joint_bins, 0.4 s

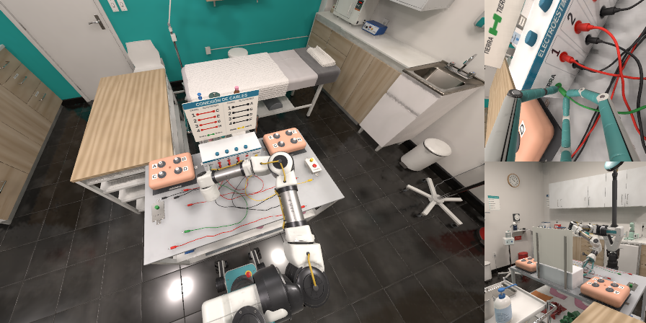R joints 108 14 -112 98 -134 71 102, 700 35 56, 76 -3 -64, -64 3 -76, 17, tips 0 -24 199, 7 6 200, -8 8 201. Torso joints 262. Base. Camera 146 -23 974, 53 -15 -84, -27 -96 0

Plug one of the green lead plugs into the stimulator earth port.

128 128 128 127 129 127 127 3 128 128 128 128 128 128 128 128 128 128 128 128 128
